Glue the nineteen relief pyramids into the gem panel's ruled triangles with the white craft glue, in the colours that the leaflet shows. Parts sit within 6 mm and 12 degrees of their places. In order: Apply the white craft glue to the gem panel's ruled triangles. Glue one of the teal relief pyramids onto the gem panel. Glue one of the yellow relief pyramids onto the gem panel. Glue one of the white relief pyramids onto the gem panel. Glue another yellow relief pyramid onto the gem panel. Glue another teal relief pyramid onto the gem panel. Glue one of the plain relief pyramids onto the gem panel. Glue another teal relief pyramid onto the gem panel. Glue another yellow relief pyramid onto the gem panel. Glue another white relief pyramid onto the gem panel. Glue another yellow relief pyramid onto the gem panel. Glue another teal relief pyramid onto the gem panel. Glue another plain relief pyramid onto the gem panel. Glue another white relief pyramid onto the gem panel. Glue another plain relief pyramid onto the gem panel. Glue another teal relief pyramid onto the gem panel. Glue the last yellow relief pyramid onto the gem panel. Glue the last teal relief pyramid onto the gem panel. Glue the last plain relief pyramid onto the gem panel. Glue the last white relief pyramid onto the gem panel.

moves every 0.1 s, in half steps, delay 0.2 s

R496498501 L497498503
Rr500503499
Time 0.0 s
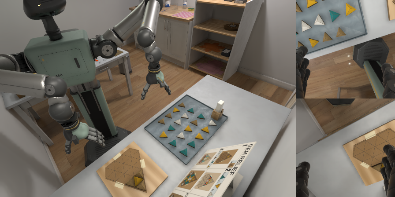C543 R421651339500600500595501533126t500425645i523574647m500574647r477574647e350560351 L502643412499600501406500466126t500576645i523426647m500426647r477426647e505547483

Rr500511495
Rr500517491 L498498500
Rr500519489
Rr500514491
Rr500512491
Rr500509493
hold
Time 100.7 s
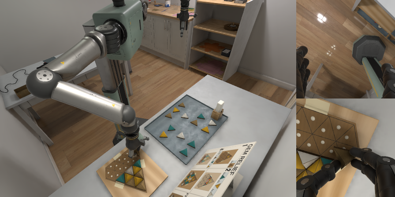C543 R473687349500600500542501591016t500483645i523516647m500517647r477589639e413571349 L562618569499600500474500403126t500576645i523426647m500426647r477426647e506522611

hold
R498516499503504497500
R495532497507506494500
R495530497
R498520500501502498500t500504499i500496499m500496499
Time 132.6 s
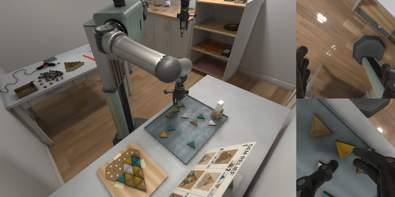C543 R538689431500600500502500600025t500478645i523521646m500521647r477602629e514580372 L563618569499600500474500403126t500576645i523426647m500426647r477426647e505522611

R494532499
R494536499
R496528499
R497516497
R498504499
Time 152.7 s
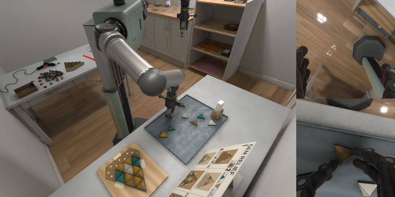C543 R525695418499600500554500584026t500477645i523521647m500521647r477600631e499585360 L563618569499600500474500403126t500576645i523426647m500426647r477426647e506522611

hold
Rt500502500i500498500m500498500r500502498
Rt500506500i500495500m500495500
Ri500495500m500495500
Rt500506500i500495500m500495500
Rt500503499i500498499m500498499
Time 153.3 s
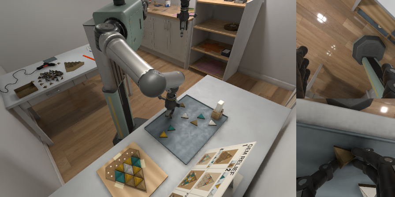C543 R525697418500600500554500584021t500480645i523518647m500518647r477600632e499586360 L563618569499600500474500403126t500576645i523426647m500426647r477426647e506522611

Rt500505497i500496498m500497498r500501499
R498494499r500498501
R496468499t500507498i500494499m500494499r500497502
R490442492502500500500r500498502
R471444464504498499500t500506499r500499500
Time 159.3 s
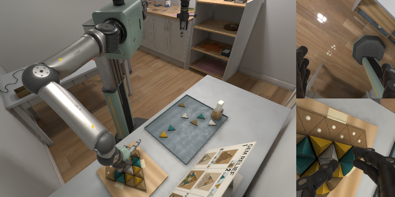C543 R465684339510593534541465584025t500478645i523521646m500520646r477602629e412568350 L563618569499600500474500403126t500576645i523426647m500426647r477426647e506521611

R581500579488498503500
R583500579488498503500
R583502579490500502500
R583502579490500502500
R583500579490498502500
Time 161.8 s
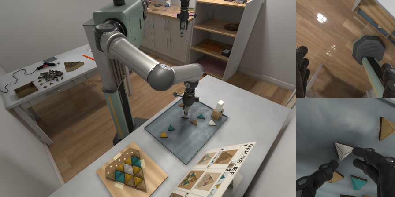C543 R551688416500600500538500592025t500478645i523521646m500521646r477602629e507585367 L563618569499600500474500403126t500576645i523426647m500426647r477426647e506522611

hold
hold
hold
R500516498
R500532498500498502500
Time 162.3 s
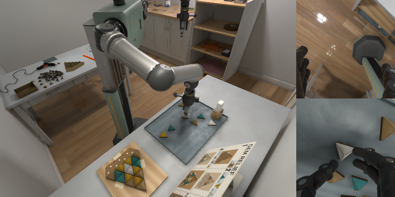C543 R551688416500600500538500592025t500478645i523521646m500521646r477602629e507585366 L563618569499600500474500403126t500576645i523426647m500426647r477426647e506522611

R498536499
R498530499
R498518499
hold
hold
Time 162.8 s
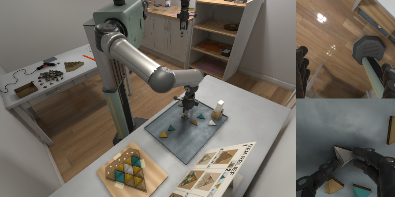C543 R551696416499600500537500593025t500478645i523521646m500521646r477602629e507588368 L563618569499600500474500403126t500576645i523426647m500426647r477426647e506522611

Rt500503499i500499500m500499500
Rt500506499i500495500m500496500
hold
Rt500505500i500495500m500496500
Rt500501500i500499500m500500501
Rt500503499i500498499m500498499
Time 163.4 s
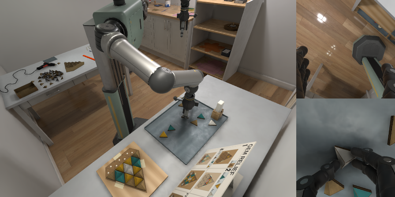C543 R551696416499600500537500593018t500482645i523517647m500518646r477602629e507589368 L563618569499600500474500403126t500576645i523426647m500426647r477426647e506522611

Rt500506497i500495498m500495498r500496503
Rt500504498i500496498m500496498r500494505
R498494499t500505499i500496499m500495499
R496468499r500494505
R490444494500504498500t500505499r500494504
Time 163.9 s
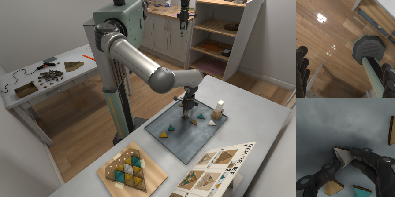C543 R551696415499600500537500593016t500483644i523517646m500517646r477598633e507589368 L563618569499600500474500403126t500576645i523426647m500426647r477426647e506522611

R467446475503512497500r500496503
R438462455510522498500e430478439
R420478439512528497500r500497502e403484429
R415490436511530495500e387486431
R412498435511530495500r500498501
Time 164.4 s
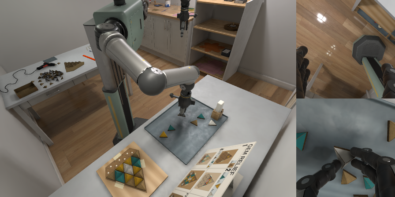C543 R542685409502600504548496588016t500483645i523517647m500517647r477593637e498583359 L563618569499600500474499403126t500576645i523426647m500426647r477426647e506522611

R413498437511530495500
R415496438511530493500r500499501
R413496437511530493500
R411496437510532491500t500506498i500494498m500494498r500497501
R413496437508532492500t500507498m500493498r500499501
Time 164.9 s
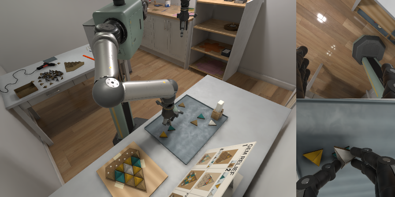C543 R519684392510599513570484569016t500483645i523517647m500517647r477590639e464580344 L563618569499600500474500403126t500576645i523426647m500426647r477426647e506522611

R413496437508530492500t500508497i500493498m500493497r500498501
R413496437508530490500r500495503
R413496439508530490500t500508497m500492497r500498501
R414496441508530490500r500497502e389462541
R414496441505530488500i500493497r500497502e396462548
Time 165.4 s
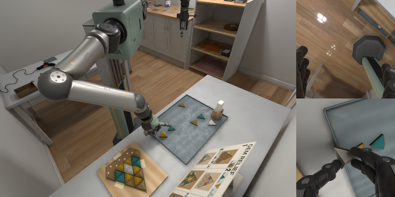C543 R495683375522596516585473545015t500484645i523516647m500517647r477586642e425571345 L562618569499600500474500403126t500576645i523426647m500426647r477426647e506522611

R413496439505530488500e407462551
R413496439505530488500r500499500e422466552
R414500441505530488500e430474552
R432510455502524491500r500500499
R451522469501516494500r500497501
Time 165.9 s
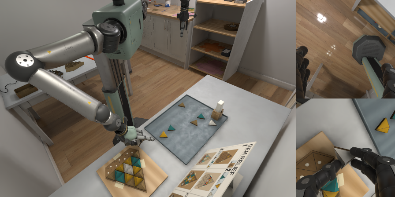C543 R472683358536592513591462517015t500484645i523516647m500517647r477583643e398560358 L562618569499600500474500403126t500576645i523426647m500426647r477426647e506522611

R475516483501510496500
R492506494r500495502
hold
hold
hold
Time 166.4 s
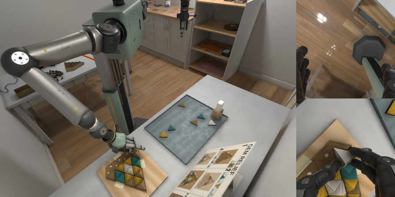C543 R463686352541590510590458506015t500484645i523516647m500517647r477579644e392559363 L562618569499600500474500403126t500576645i523426647m500426647r477426647e506522611

hold
R499498502
hold
R499498502
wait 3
R496518501500506498500
R497536503499510496500
R499534502
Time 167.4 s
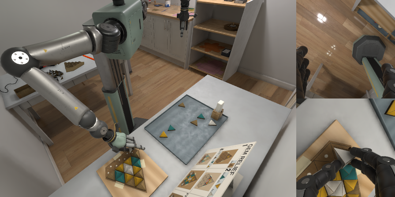C543 R463686353541591510591458506015t500484645i523516647m500517647r477577645e392559363 L562618569499600500474500403126t500576645i523426647m500426647r477426647e506522611

R498522500500502498500t500506498i500495498m500494498
R498512500t500502499i500498499m500498499
Rt500499500i500501500m500501500
R498500500
Rt500499500i500501500m500501500
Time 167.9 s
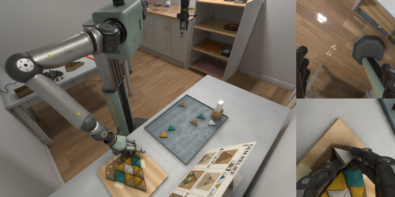C543 R463693353544590508590456502016t500484645i523517647m500517647r477577645e394563361 L562618568499600500474500403126t500576645i523426647m500426647r477426647e506522611

Rt500498500i500501500m500501500
Rt500496500i500503500m500503500r500502499
Ri500503500
Ri500502500m500502500r500508496
R499494502t500498500r500516492
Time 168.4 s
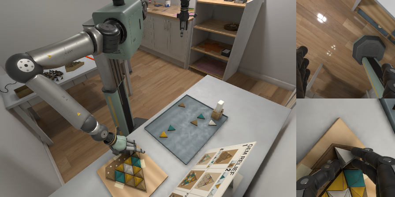C543 R463693353544590507590456502020t500481645i523519647m500519647r477578645e395563360 L562618569499600500474500403126t500576645i523426647m500426647r477426647e506522611

R499468502t500497500r500515492e481486517
R504442507500498502500t500498500r500512492e473470525
R529452534499490504500r500506495e497478505
R556474561498480509500r500504497e526502479
R573492573497476511500r500505496
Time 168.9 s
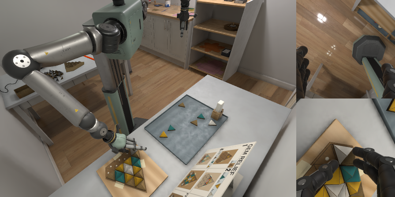C543 R464687353543590508590457503025t500478645i523521647m500521647r477594636e391560363 L562618568499600500474500403126t500576645i523426647m500426647r477426647e506522611

R578500576497474511500
R576502578497472511500r500504497
R574502577495474512500r500504497
R574502579495474512500
R573500579495472512500r500504496
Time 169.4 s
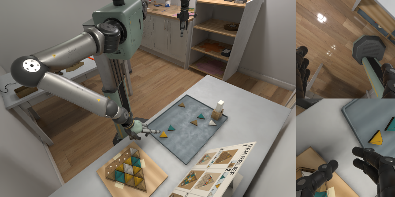C543 R482684372532594513591466524026t500477645i523521647m500521647r477597634e405564353 L563618569499600500474500403126t500576645i523426647m500426647r477426647e506522611

R574500577494474510500
R574500577494474510500r500504496
R574502577492474510500e658538489
R574502579492472510500r500504496e668532505
R574500577492474508500e667526526
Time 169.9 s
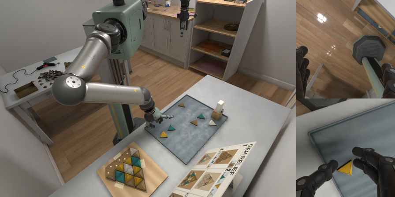C543 R503685392519597514585476548026t500477645i523521647m500521647r477599633e439576343 L563618569499600500474500403126t500576645i523426647m500426647r477426647e506522611

R573502579492474508500
R573502581490472509500
R573500579489474507500
R572500577491474506500r500504496
R573504579491474506500e622504588
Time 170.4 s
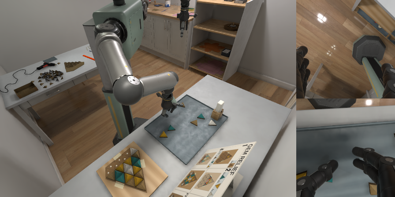C543 R524686414507599509571488570026t500477645i523521647m500521647r477598633e483583350 L563618569499600500474500403126t500576645i523426647m500426647r477426647e506522611

R573506579491478504500e612502597
R572506575492480502500
R561508566494484501500r500504496
R548506552496490501500
R525504529
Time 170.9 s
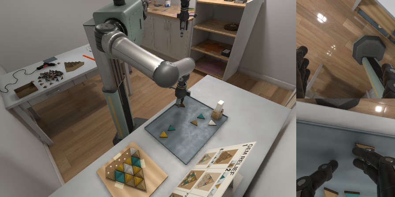C543 R544688435501600502554498584026t500477645i523521647m500521647r477598633e514585374 L563618569499600500474500403126t500576645i523426647m500426647r477426647e506522611

R506500509r500506494
hold
hold
Rr500504496
hold
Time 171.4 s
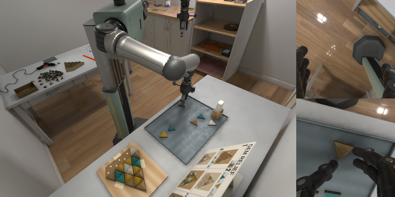C543 R551689442500600500550500587026t500477645i523521647m500521647r477599633e520586383 L563618569499600500474500403126t500576645i523426647m500426647r477426647e506522611

R498500499
R497500497
R497498495
Rr500504496
hold
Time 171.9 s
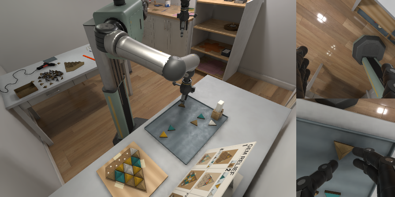C543 R551689442500600500550500587026t500477645i523521647m500521647r477598633e520586383 L563618569499600500474499403126t500576645i523426647m500426647r477426647e506522611

hold
R496516499
R494534499500498500500r500504496
R493538498
R496530499
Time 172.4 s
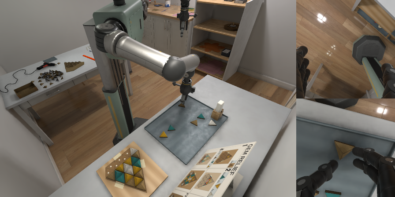C543 R551690441500600500550500586026t500477645i523521647m500521647r477598633e520587383 L563618569499600500474500403126t500576645i523426647m500426647r477426647e506522611

R498516499
R498504499r500506494
hold
Rt500502500i500498500m500498500r500505496
Rt500505500i500495500m500494500
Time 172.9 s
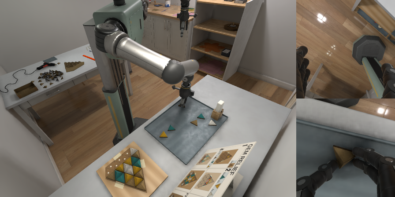C543 R551697441500600500549500587026t500477645i523521647m500521647r477598633e519591384 L563618569499600500474500403126t500576645i523426647m500426647r477426647e506522611

Ri500495500
Rt500505500i500495500m500495500
Rt500501499i500499499m500499499
Rt500504498i500497498m500496498r500499501
R498494499t500505498r500496503
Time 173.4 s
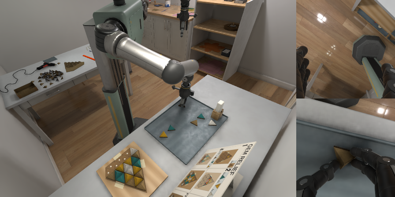C543 R550697441500600500549500587019t500480645i523517647m500517647r477602629e519591384 L563618569499600500474500403126t500576645i523426647m500426647r477426647e506522611

R495466497i500496499m500496499r500494505e502476493
R489440490r500494505
R467444465504500499500m500496499r500494505
R439464436508498498500r500494505
R423484420509498496500r500494504
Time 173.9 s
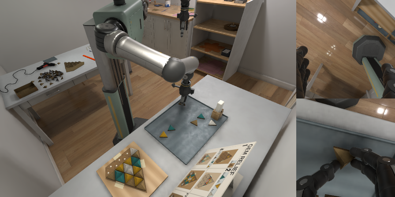C543 R550690441500600500549500587017t500481644i523516646m500516647r477598633e519587382 L563618569499600500474500403126t500576645i523426647m500426647r477426647e506522611

R418494417511498495500r500498501e403486406
R419496419512498497500e393484413
R421496418510498498500r500498501
R421496420509498496500r500495503
R419498421511498495500
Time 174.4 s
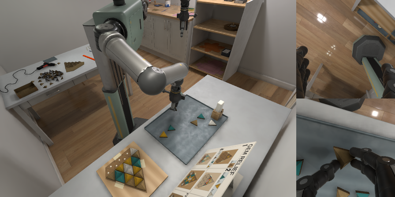C543 R530685421503600509548491587017t500481644i523516646m500516647r477591638e495582357 L562618569499600500474500403126t500576645i523426647m500426647r477426647e506522611

R419498419512498497500r500495503
R418496417510498498500
R421496418509498496500
R421498420509498496500
R421498420510498498500
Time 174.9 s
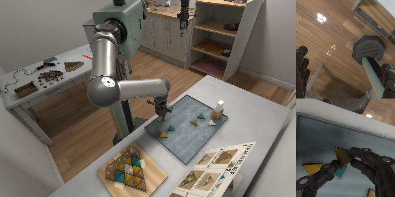C543 R509684400507598519546481587017t500481644i523516646m500516647r477586641e456578343 L562618569499600500474499403126t500576645i523426647m500426647r477426647e506522611

R423496420512498497500
R421496418512498497500
R421498420509498496500e410480528
R421498420509498496500r500501499e425486528
R419496419510498498500e441486527
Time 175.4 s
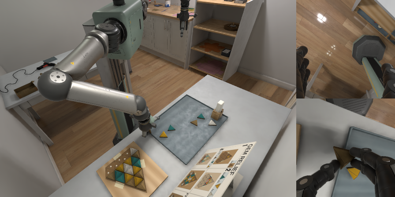C543 R487683378509595529543470585017t500481644i523516646m500516647r477585642e422570346 L562618569499600500474500403126t500576645i523426647m500426647r477426647e506522611

R421496420510498498500r500502499e458486520
R422502422510498498500
R435512435508498498500
R454520453506498499500r500499501
R476516479r500498501
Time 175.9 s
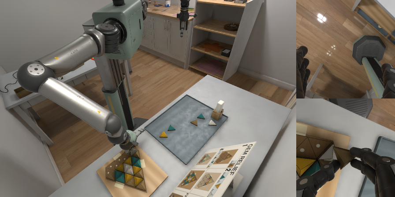C543 R466683357512592538541461583017t500481644i523516646m500516647r477587641e407566352 L562618569499600500474500403126t500576645i523426647m500426647r477426647e506522611

hold
hold
R499498502
R498502500
R497516503503504497500
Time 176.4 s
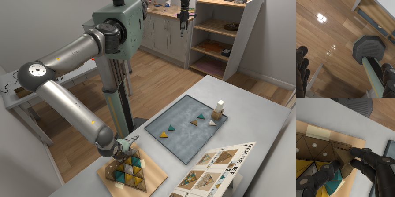C543 R460686350512591540540458582017t500481644i523516646m500516647r477585642e408566352 L563618568499600500474500403126t500576645i523426647m500426647r477426647e506522611

R497530503505506497500r500499500
R496530501504504499500
R499520502502502500500t500504499i500497499m500497499
R499510502t500501500i500499500m500499500r500501500
R499504502t500499500i500501500m500501500
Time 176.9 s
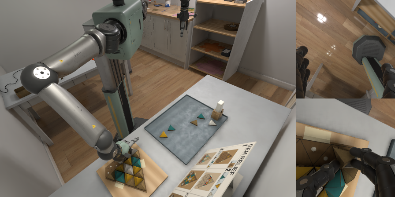C543 R460691350514589543541456579017t500481644i523516646m500516647r477584642e411568350 L562618569499600500474500403126t500576645i523426647m500426647r477426647e506522611

hold
Rt500499500i500501500m500501500
Rt500498500i500502500m500501500
Rm500502500
Ri500503500m500502500r500503498
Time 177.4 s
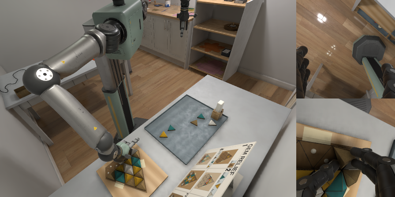C543 R460693351515589543542455579019t500480645i523517647m500517647r477585642e412568350 L562618569499600500474500403126t500576645i523426647m500426647r477426647e506522611

Ri500502500r500506496
Rr500506496
hold
R499498502
hold
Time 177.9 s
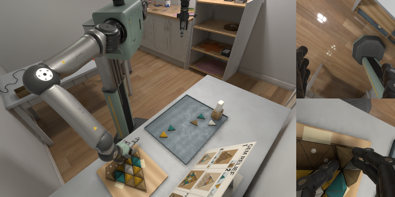C543 R460693350515589543542455579023t500479645i523520647m500519647r477590639e412568350 L562618569499600500474500403126t500576645i523426647m500426647r477426647e506522611

R499498502r500503498
Rr500507495
Rr500509494
Rr500508494
R499480502t500499500i500501500m500502500r500505496
R501448504
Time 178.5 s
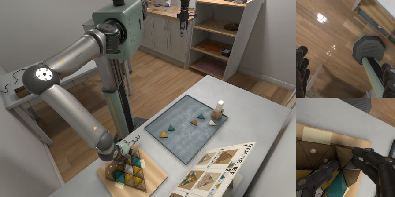C543 R460693351515589543542455579023t500479645i523520647m500519647r477598633e412568350 L562618569499600500474500403126t500576645i523426647m500426647r477426647e506522611

R522442515498500500500m500501500r500502498e470490513
R560466537492498502500e498506500
R588486551491498504500
R599496554489500505500
R600502556489500505500
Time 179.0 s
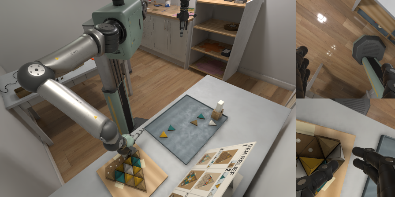C543 R469684356514591539542459581025t500478645i523521647m500521647r477602629e408567352 L562618569499600500474500403126t500576645i523426647m500426647r477426647e506522611

R598502557488500503500
R598500559488498503500
R598500557488500503500
R596500555488500503500
R600500558488498503500
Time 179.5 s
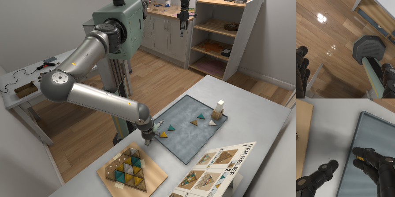C543 R496684370509595529543470585025t500478645i523521647m500521647r477603629e426572345 L563618569499600500474500403126t500576645i523426647m500426647r477426647e506522611

R600502558488498503500e627512496
R598502557488500503500e631512508
R597500555488500503500e630510518
R594502558489500505500e631514530
R600500556488500503500
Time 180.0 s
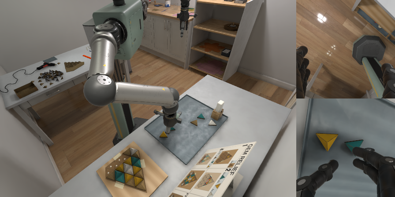C543 R523685385506598519543480588025t500478645i523521647m500521647r477603629e458576343 L563618569499600500474500403126t500576645i523426647m500426647r477426647e506522611

R596502557488500503500
R598502557488498503500
R597502555486498503500
R597502555488500503500
R596504555490500502500e602504591
